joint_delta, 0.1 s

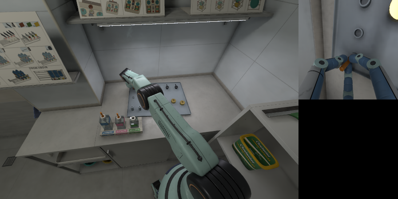R joints -8 76 31 -25 45 -117, 801 39 863, 43 -23 -87, -64 61 -48, 6, tips 0 -11 146, 9 5 146, -10 5 146. Torso joints 312. Base. Camera 42 182 1561, 61 -24 -76, -37 -93 0

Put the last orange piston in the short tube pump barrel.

R491453543497508508494t500505498i492496496m509495496 B500500500
